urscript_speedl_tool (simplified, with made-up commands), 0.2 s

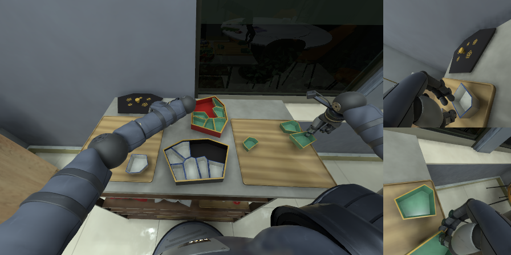R 537 495 394, -18 97 -14, 78 23 58, 0, tips 15 39 124, 24 53 125, 7 52 125, -10 43 56, -22 42 51. L -178 495 492, -48 88 -7, 70 33 -63, 14, tips 15 -33 124, 24 -61 125, 6 -62 125, -10 -40 66, -21 -39 60. Base. Head -16 49. Camera 1370, 0 75 66, 100 0 0

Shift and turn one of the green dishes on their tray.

right: speedl(in_tool([0.000, 0.000, 0.000, 0.00, 0.00, 0.00]), a=5)
right: rq_move(254)
right: set_thumb([0.000, 0.000, 0.000])
right: set_index([0.000, 0.000, 0.000])
right: set_middle([0.000, 0.000, 0.000])
right: set_ring([0.000, 0.000, 0.000])
right: set_little([0.000, 0.000, 0.000])
left: speedl(in_tool([0.015, 0.012, 0.012, -0.04, -0.06, -0.21]), a=5)
left: rq_move(218)
left: set_thumb([0.000, 0.000, 0.000])
left: set_index([0.000, 0.000, 0.000])
left: set_middle([0.000, 0.000, 0.000])
left: set_ring([0.000, 0.000, 0.000])
left: set_little([0.000, 0.000, 0.000])
set_base([0.000, 0.000, 0.00])
set_head([0.00, 0.00])
